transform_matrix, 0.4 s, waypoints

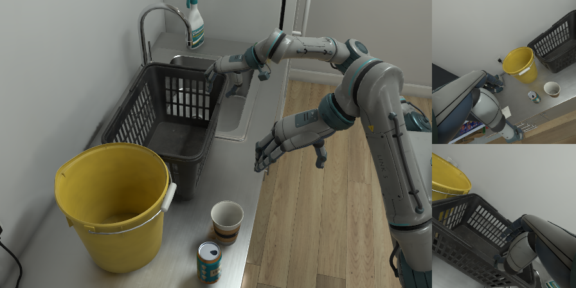R 631 -231 315, 25 -3 -97, 96 -10 25, 41, tips 15 21 121, 21 77 123, 4 77 123, -12 81 119, -28 82 106. L 457 215 496, 0 0 -100, -100 0 0, 93, tips 15 10 122, 21 -103 119, 4 -105 123, -13 -106 119, -28 -102 98. Camera 537 826 1100, 7 -72 -69, -99 -10 1
right matrix: 0.108 0.962 0.250 0.631 0.994 -0.104 -0.029 -0.231 -0.002 0.252 -0.968 0.315; gripper: 0.041; thumb: 0.015 0.021 0.121; index: 0.021 0.077 0.123; middle: 0.004 0.077 0.123; ring: -0.012 0.081 0.119; little: -0.028 0.082 0.106
left matrix: 0.000 -1.000 0.000 0.457 -1.000 0.000 -0.001 0.215 0.001 0.000 -1.000 0.496; gripper: 0.093; thumb: 0.015 0.010 0.122; index: 0.021 -0.103 0.119; middle: 0.004 -0.105 0.123; ring: -0.013 -0.106 0.119; little: -0.028 -0.102 0.098

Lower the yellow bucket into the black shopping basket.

right matrix: 0.110 0.959 0.260 0.648 0.994 -0.106 -0.028 -0.235 0.001 0.261 -0.965 0.296; gripper: 0.050; thumb: 0.015 0.015 0.122; index: 0.021 0.080 0.123; middle: 0.004 0.081 0.123; little: -0.028 0.082 0.107
left matrix: 0.000 -1.000 0.000 0.456 -1.000 0.000 -0.001 0.215 0.001 0.000 -1.000 0.496
